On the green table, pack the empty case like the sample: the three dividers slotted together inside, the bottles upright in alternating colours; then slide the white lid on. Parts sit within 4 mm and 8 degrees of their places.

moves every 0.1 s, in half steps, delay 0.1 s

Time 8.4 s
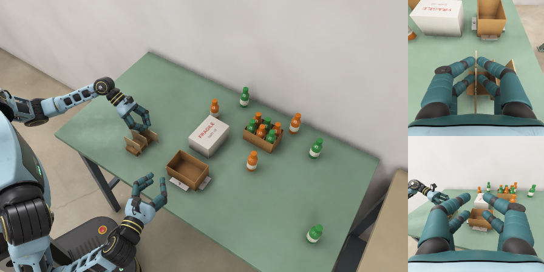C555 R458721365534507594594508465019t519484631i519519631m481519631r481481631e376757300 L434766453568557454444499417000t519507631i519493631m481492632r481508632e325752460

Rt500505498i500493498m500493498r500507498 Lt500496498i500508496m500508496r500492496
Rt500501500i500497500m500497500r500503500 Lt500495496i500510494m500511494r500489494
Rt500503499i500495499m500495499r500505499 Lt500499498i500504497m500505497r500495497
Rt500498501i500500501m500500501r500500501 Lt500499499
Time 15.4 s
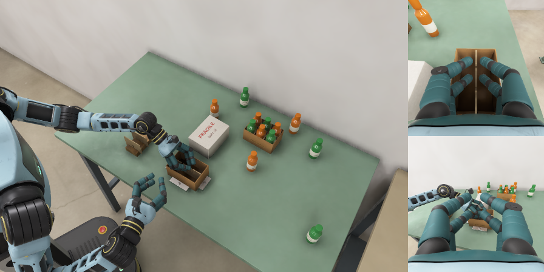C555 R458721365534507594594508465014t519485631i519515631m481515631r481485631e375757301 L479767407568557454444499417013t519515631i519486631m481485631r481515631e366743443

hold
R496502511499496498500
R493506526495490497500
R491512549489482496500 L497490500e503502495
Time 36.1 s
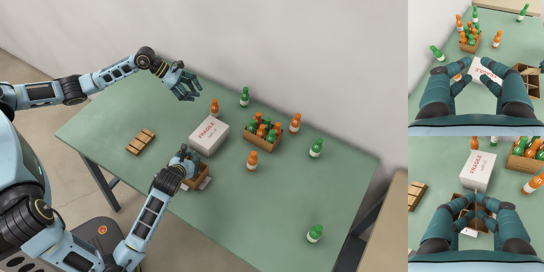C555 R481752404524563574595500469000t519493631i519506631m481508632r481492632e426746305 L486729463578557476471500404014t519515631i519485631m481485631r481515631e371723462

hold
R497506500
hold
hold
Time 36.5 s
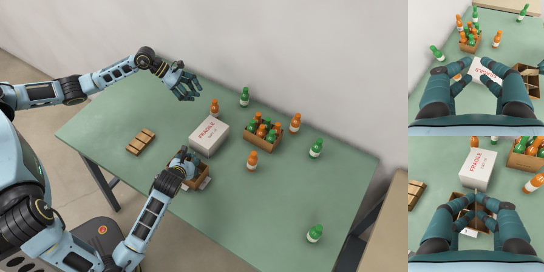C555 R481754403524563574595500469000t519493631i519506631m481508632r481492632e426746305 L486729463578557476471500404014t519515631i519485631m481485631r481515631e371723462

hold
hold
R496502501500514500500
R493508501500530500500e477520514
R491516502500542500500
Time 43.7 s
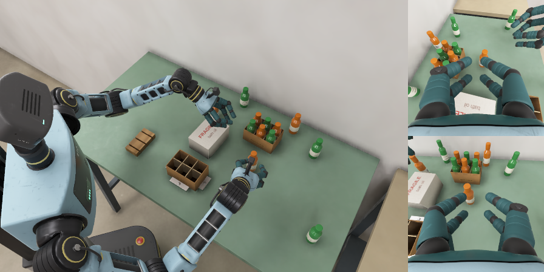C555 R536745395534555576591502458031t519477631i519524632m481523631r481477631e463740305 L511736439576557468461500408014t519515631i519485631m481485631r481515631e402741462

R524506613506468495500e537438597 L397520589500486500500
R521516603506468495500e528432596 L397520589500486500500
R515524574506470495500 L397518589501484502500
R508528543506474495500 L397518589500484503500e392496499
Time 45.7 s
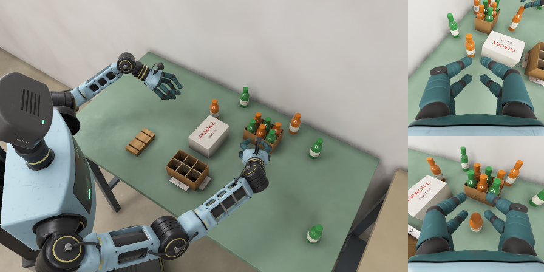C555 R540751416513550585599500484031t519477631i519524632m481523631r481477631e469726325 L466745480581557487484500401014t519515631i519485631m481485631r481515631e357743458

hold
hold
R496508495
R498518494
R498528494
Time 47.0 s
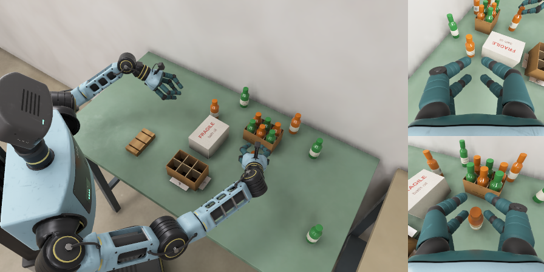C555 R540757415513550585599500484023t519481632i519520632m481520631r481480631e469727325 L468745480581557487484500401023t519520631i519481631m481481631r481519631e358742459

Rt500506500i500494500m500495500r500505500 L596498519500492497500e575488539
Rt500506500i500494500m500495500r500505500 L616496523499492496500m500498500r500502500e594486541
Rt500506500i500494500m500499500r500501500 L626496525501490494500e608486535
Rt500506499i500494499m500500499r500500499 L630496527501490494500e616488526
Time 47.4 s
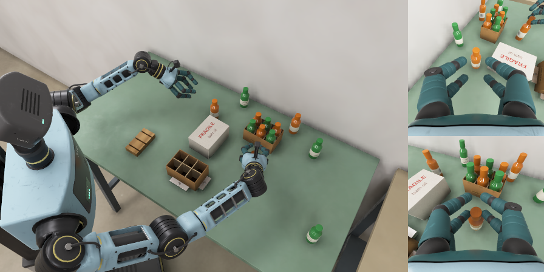C555 R540757416514550585599500484009t519488632i519514632m481518632r481482632e469727325 L487745485582556489488499401031t519523631i519476631m481477631r481523631e373740466

Rt500506499i500494499r500500499 L631496526501490494500e622488512
Rt500506500i500494500 L632496527501490494500e628488500
Ri500495500 L634496526501490494500e632482489
Ri500495500 L634496526502490493500e634474479
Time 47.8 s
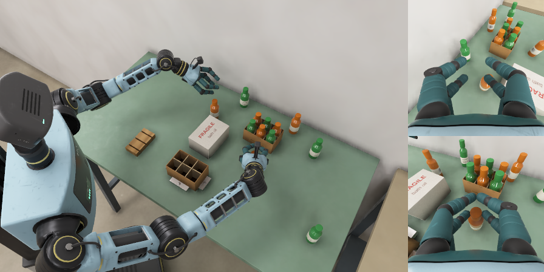C555 R540757416514550585599500484000t519494632i519508632m481519631r481481631e469727325 L509745490584554493493499400031t519523631i519476631m481477631r481523631e394738468

Rt500503498i500495497m500495498r500506498 L633496525503490495500e635462471
Rm500495499 L627502524503490495500
Rt500504498i500495497m500494499r500507498 L616510520502490496500
Rm500494499r500506499 L586522512502490496500
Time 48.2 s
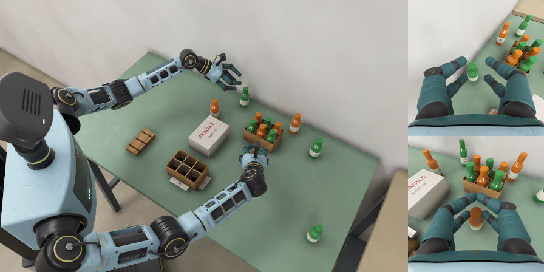C555 R540757416514550585599500484000t519495631i519507631m481518631r481482631e469727325 L532746495586552497497499400031t519523631i519476631m481477631r481523631e416730463

R497494497 L555528503502490496500
R492482496500498500500 L526524499
R482468497500496500500 L510512499
R455450496502494499500
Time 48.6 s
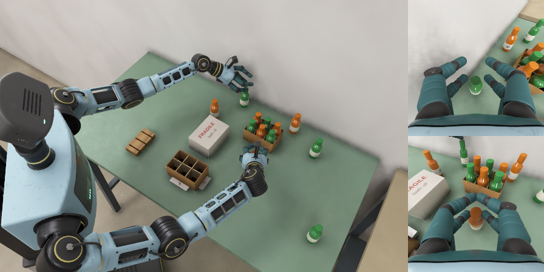C555 R539755416513550585599500485000t519495631i519507631m481517631r481482631e469727325 L539751497586550501501500400031t519523631i519476631m481477631r481523631e423726460

R428442495502492499500t500503498
R401438494501490502500r500506498e477552457
R384440493501490502500t500502499i500496498e472552461
R376444495501490502500e469548463 L496498495
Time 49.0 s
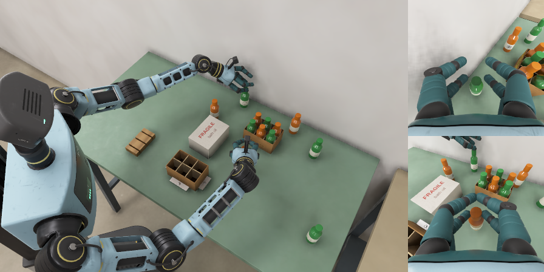C555 R525745415510550586599500489000t519495630i519507631m481517631r481483631e465736317 L539751497587550501501500400031t519523631i519476631m481477631r481523631e424726459

R373448494500490500500e470542468
R373452494500490500500
R371452496501490502500
R371454496501490502500
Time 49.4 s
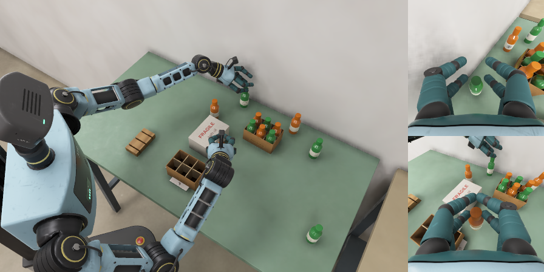C555 R504737414506550586600499493000t519494631i519507631m481518631r481483631e460743311 L539751497587550501501500400031t519523631i519476631m481477631r481523631e424726459

R374458496501488502500e478522490
R384482495500488503500e474524491
R402508496501488502500e470526489
R435530497500490500500t500502499e473522486
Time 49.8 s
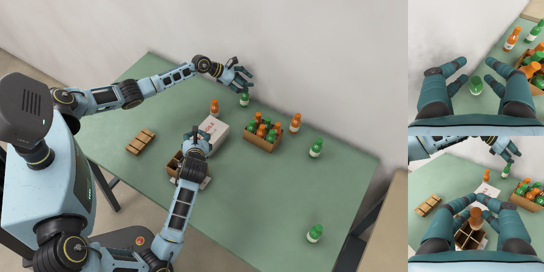C555 R484733414501550587600500499000t519494631i519507631m481518631r481483631e455747308 L539751497587550501502500400031t519523631i519476631m481477631r481523631e424726459

R466538497e477518488
R487532497
R497518497
hold
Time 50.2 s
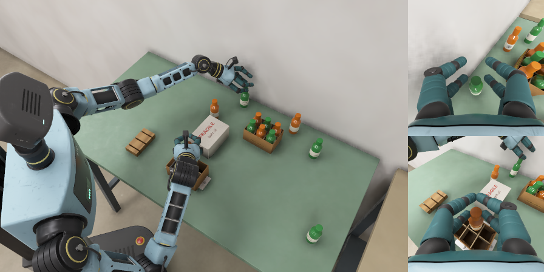C555 R480739414499550587600500502000t519494631i519507630m481518631r481483631e452750306 L539751497587550501502500400031t519523631i519476631m481477631r481523631e424726459

hold
hold
hold
hold
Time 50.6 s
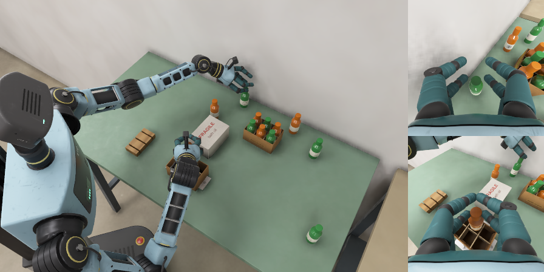C555 R480739414499550587600500502000t519494631i519507630m481518631r481483631e452750306 L539751497587550501502500400031t519523631i519476631m481477631r481523631e424726459

hold
hold
R497500497i500497498 L497508497
R497502497 L497518497
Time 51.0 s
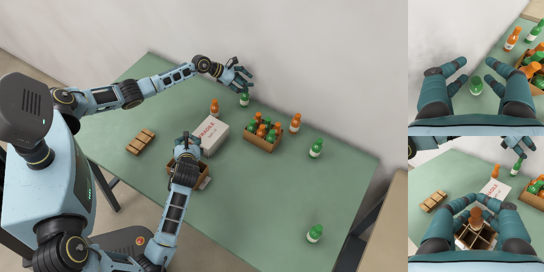C555 R480739414499550587600500502000t519494631i519507630m481518631r481483631e452750306 L539751497587550501502500400031t519523631i519476631m481477631r481523631e424726459

R499506498 L497526497
R499508498 L497528497
R499512498 L497520497
R497512497 L497510497
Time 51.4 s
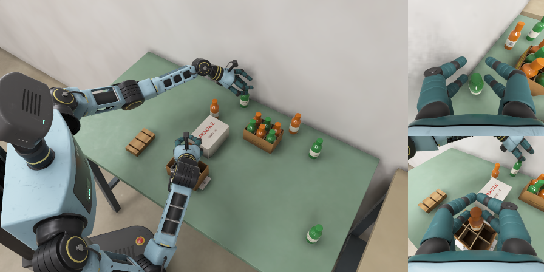C555 R480740414499550587600500502000t519494631i519508630m481518631r481483631e452750306 L539756497587550501501500400031t519523631i519476631m481477631r481523631e424727458

R497510497
hold
hold
hold
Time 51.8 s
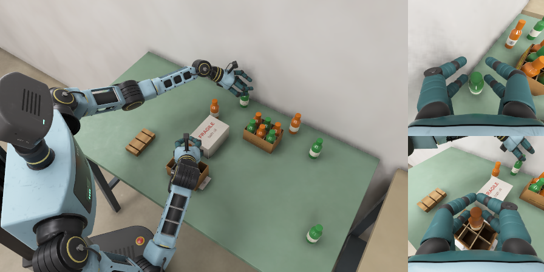C555 R480742414499550587600500502000t519494631i519508630m481518631r481483631e451751306 L539757497587550501502500400031t519523631i519476631m481477631r481523631e424727458

hold
hold
L496496495
hold
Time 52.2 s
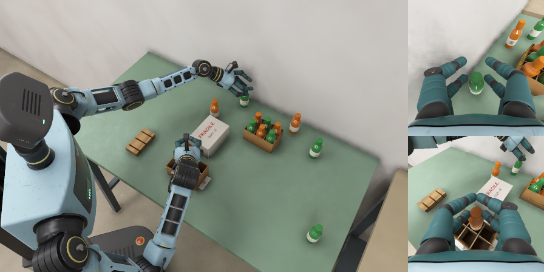C555 R480742414499550587600500502000t519494631i519508630m481518631r481483631e451751306 L539757497587550501502500400031t519523631i519476631m481477631r481523631e424727458

hold
hold
R499516496
R499534496
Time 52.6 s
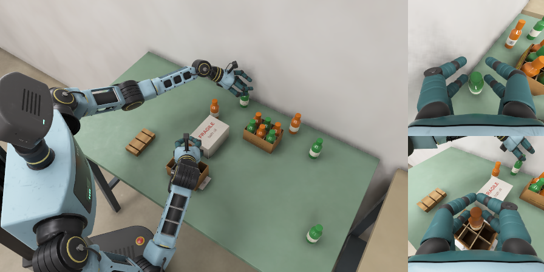C555 R480742414499550587600500502000t519494631i519508630m481518631r481483631e451751305 L539756497587550501502500400031t519523631i519476631m481477631r481523631e424727458

R499556496
R500564497
R500558497
R499542496e483510496
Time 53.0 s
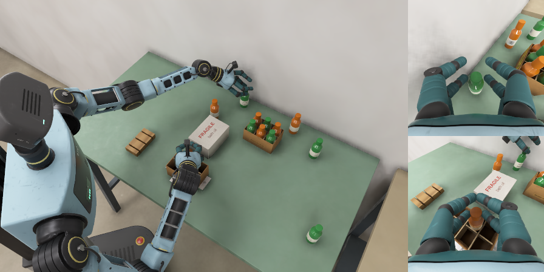C555 R481752414498550587600500502000t519494631i519508630m481518631r481483631e448753303 L539756496587550501502500400031t519523631i519476631m481477631r481523631e424727458

R497522497i500496499
R497508497
hold
hold
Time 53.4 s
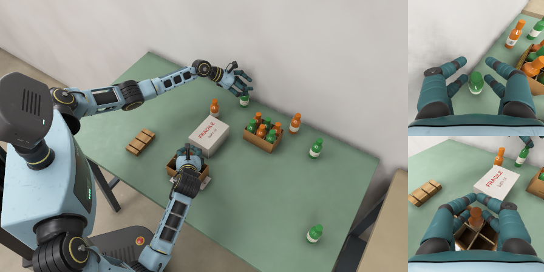C555 R481755414498550587600500502000t519494631i519508630m481518631r481483631e446754303 L539756497587550501502500400031t519523631i519476631m481477631r481523631e424727458

hold
Rt500500499i500498499m500495499r500505499 L496500495t500495500i500505500m500504500r500495500
Rt500492500i500506500m500499499r500501499
Rt500483501i500515501m500504500r500496500 Lt500495500i500505500m500504500r500495500
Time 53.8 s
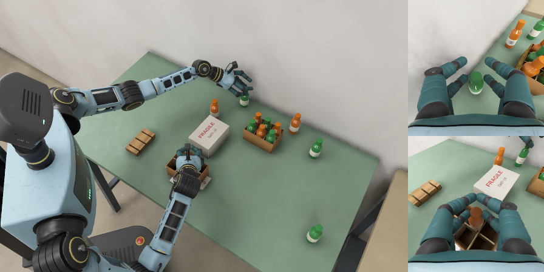C555 R481755414499550587600500502000t519492630i519508630m481518631r481482631e446754303 L539757496587550501502500400024t519520631i519479631m481479631r481520631e424727458

Rt500483501i500517501m500506500r500494500 L497498497t500495500i500505500m500504500r500495500
Rr500494500 L497498497t500495500i500505500m500504500r500495500
Ri500506500r500497500 Lt500495500i500505500m500504500r500501500
Lt500495500i500505500m500499500r500501500
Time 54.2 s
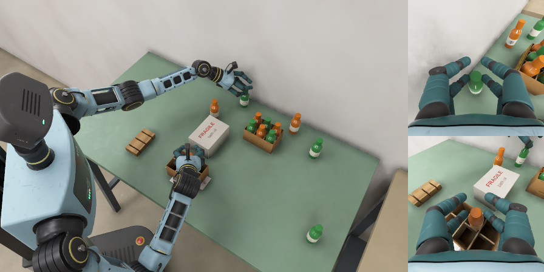C555 R481755414499550587600500502032t519476631i519524631m481523631r481477631e446754303 L539757496587550501502500400013t519514631i519485631m481482631r481518631e424727458

R499496498 Lt500495500i500505500m500499500
R499482498 Lt500495500i500505500
R502464496500502500500t500501500i500499500 Lt500495500i500505500
R519452482500512500500 Lt500495500i500505500
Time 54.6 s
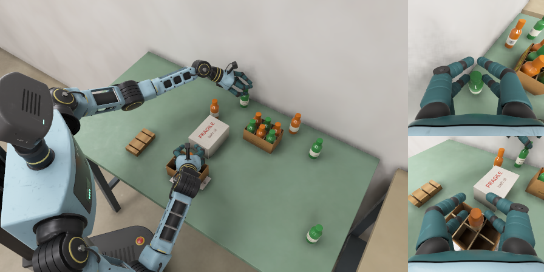C555 R481753414499550587600500502033t519475631i519525631m481524631r481476631e447753303 L539757496587550501502500400001t519508631i519491631m481481631r481519631e424727458

R543448467500522500500 Li500505500
R573458447501528502500 Lt500497498i500505498m500507498r500493498
R593470433500526500500e516488476 Lt500496498i500506497m500508498r500492498
R606482424500522500500e518486472
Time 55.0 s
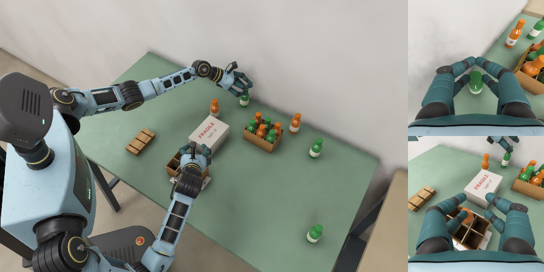C555 R491746407510550586599500488031t519476631i519524631m481524631r481476631e450751300 L539757496587550501502500400000t519506631i519493631m481482631r481517631e424727458

R612490422500520500500e518484472 L497494497
R612496422500522500500e521484472 L497480497500504500500i500505498
R612498422500524500500e519484473 L493460495500510500500
R612498422502526499500e520484478 L486430486500520500500
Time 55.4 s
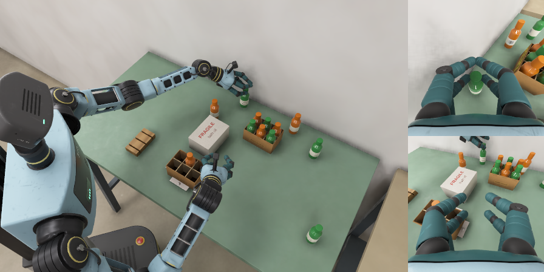C555 R511745394521550584597501476031t519476631i519524631m481524631r481476631e453749295 L539755496586550500500500400000t519505631i519493631m481482631r481517631e424727459

R612496422502526499500e520482483 L473408471500530500500t500497499i500504498
R611498420499528498500e523480486 L454404448500538500500
R611498420499526498500e524478491 L435414429500540500500t500498499
R612498422499526498500 L421438412500540500500
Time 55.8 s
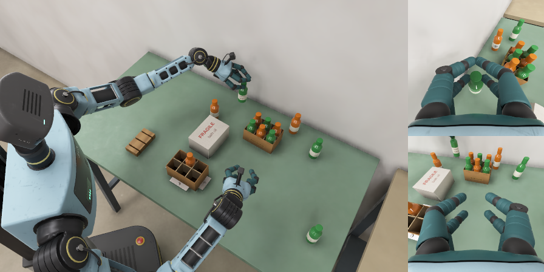C555 R531745381533550580592500462031t519476631i519524631m481524631r481476631e457745292 L533740489585550484481500402000t519505631i519493631m481482631r481517631e419727463

R612498422500528500500 L414456403499536498500e436540514
R612498422500528500500 L408470397499536498500e434542508
R612498422500528500500 L407478395497534500500e436538504
R612498422500526497500 L407484392498536501500e439532504
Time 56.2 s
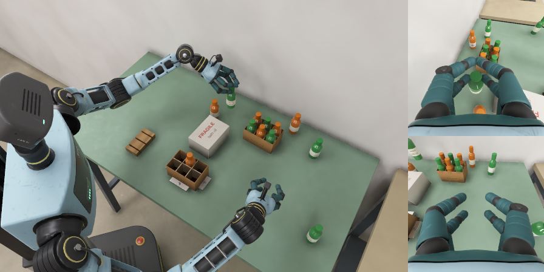C555 R551745368544550574586501448031t519476631i519524631m481524631r481476631e462740292 L518734472581550468462501407000t519506631i519493631m481482631r481517631e406734466

R612498422499526498500 L409486394498536501500e443526503
R610498423499526498500 L409486394498536501500i500504498e446524501
R610500423499526498500 L409484394498536501500e450520500
R606506427499526498500 L409486394498536501500e453518497
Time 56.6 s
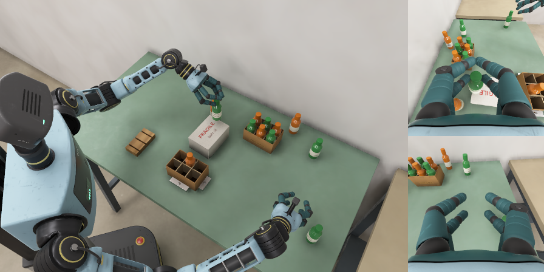C555 R571745355554550568578501437031t519476631i519524631m481524631r481476631e469732295 L503732454573550453446501416000t519506631i519493631m481482631r481517631e396739466

R597514432499526498500 L407486392498536501500e456516495
R571526448499524498500 L407486395498536501500e461514494
R546532467499522498500 L407486395498536501500
R520526483497516500500 L407490395498534501500
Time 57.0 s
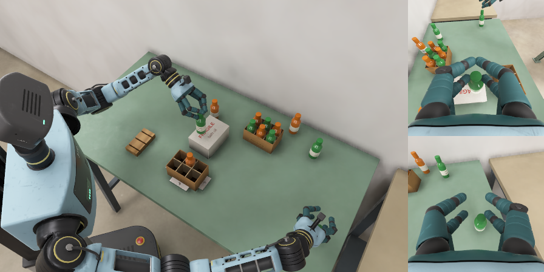C555 R585748345563549560569501427031t519476631i519524631m481524631r481476631e475723299 L488730436562550440430501428000t519506631i519493631m481482631r481517631e388741465

R506516495 L410494398498532501500
L421512409498534501500
R497502500 L437532428498536501500
L460546455497528500500
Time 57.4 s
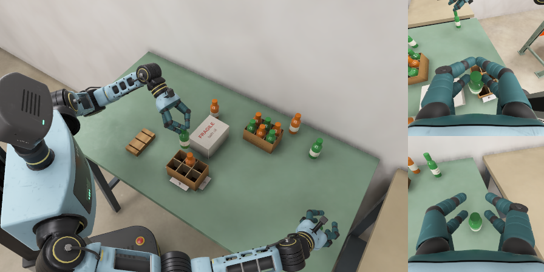C555 R586750344565550557566500425031t519476631i519524631m481524631r481476631e475723300 L474731421550551430418501443000t519506631i519493631m481482631r481517631e382744463

L479548478i500503498
L491536492
L496520498
Lt500499499
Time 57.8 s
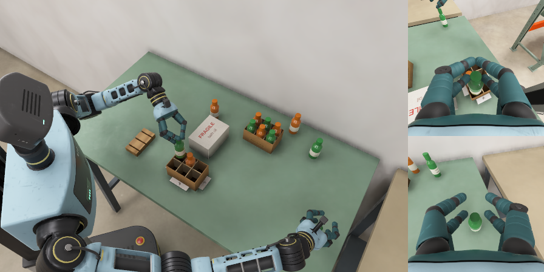C555 R587751344565550557566500425031t519476631i519524631m481524631r481476631e475723300 L472738418545550426414500448000t519505631i519492630m481482631r481517631e378745461

L499502498
hold
Lt500498499
hold
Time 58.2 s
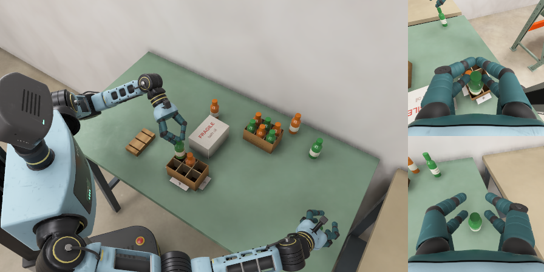C555 R587751344565550557566500425031t519476631i519524631m481524631r481476631e475723300 L472738418545550426414500448000t519506630i519492630m481482631r481517631e378746461

hold
Li500504499
hold
R496498501 L498500501
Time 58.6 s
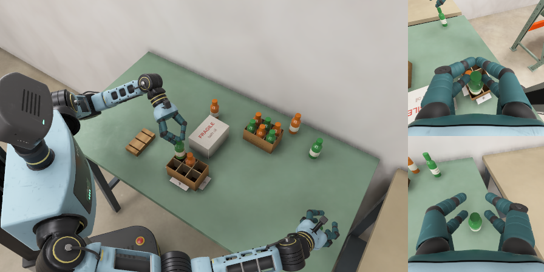C555 R587751344565550557566500425031t519476631i519524631m481524631r481476631e475723300 L472738418545550426414500448000t519506630i519493630m481482631r481517631e379746461

hold
hold
L497498500
hold
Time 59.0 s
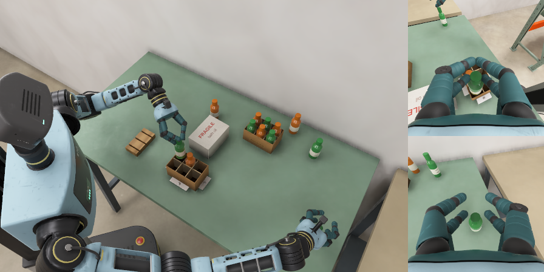C555 R587751345565550557566500425031t519476631i519524631m481524631r481476631e475723300 L472739418545550426414500448000t519506630i519493630m481482631r481517631e379746461

hold
R494508499 L497502500
R493520501 L497506500
R493528501 L497510500e502506493
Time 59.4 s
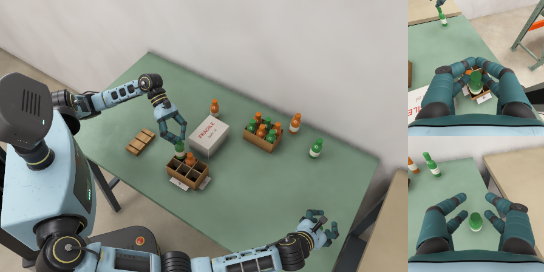C555 R586752345565550557566500425031t519476631i519524631m481524631r481476631e474724300 L472739418545550426414500448000t519506630i519493630m481482631r481517631e378746461

R494530499 L497510500e501506492
R496522498 L497512500
L497512500
R496504498 L497510500
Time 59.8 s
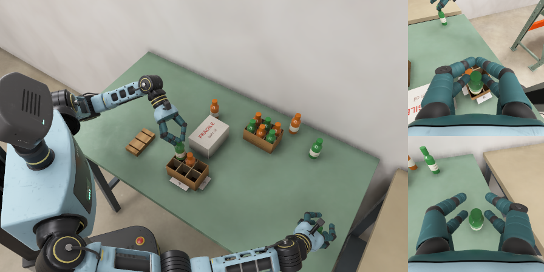C555 R586756345565550557566500425031t519476631i519524631m481524631r481476631e474724301 L472741418545550426414500448000t519506630i519493630m481482631r481517631e377747460

hold
hold
hold
hold
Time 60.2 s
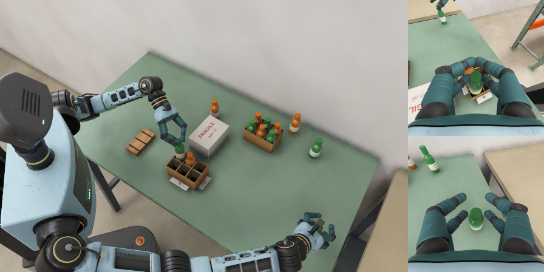C555 R586757345565550557566500425031t519476631i519524631m481524631r481476631e474724301 L472742418545550426414500448000t519506630i519493630m481482631r481517631e377747460

L499516498
L499536498
L499556498
L497566500
L497558500
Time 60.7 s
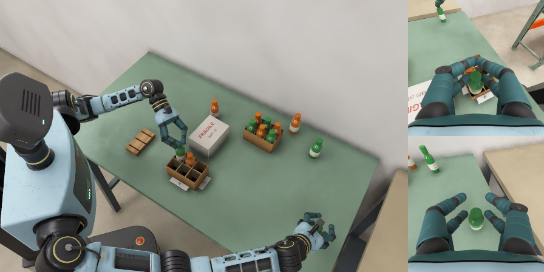C555 R586757345565550557566500425031t519476631i519524631m481524631r481476631e474724301 L472749418545549425414500449000t519506630i519493630m481482631r481517631e375748457

L497542500
L497522500
Li500503498
Lt500499499
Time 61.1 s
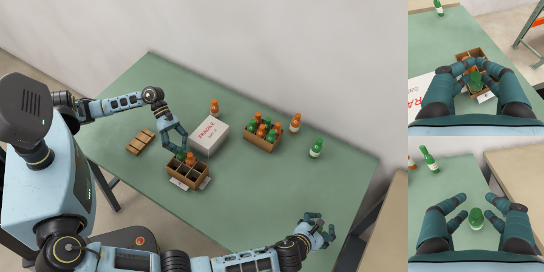C555 R586757345565550557566500425031t519476631i519524631m481524631r481476631e474724301 L472756418545550426414500449000t519506630i519493630m481482631r481517631e373749456

hold
Li500503499
hold
hold
Lt500498500
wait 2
Lt500498499
Rt500505500i500494500m500494500r500505500 Lm500506498
R496500498 Lt500504500i500498500m500503499r500497499
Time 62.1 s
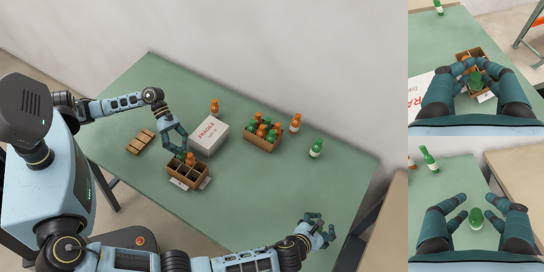C555 R586757345565550557566500425031t519477631i519523631m481524631r481477631e474724301 L472756418545550426414500448000t519506630i519493630m481482631r481517631e373749456

Rt500505500i500494500m500494500r500505500 Lt500513501i500488501m500497500r500503500
Rt500505500i500494500m500494500r500505500 Lt500517501i500483501m500494500r500506500
Rt500505500i500494500m500494500r500505500 Lt500514501r500506500
Rt500505500i500494500m500499500r500501500 Lt500507500
